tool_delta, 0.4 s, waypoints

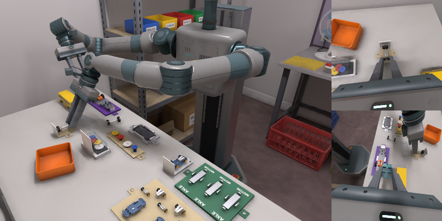R -375 477 1062, 39 82 -42, -73 0 -68, 33. L -374 556 833, -43 86 -29, -68 -9 73, 23. Base. Camera 589, 0 52 86, 100 0 0

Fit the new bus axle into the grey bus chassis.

R500499500499501501493 L473516431501500500494 B500501500
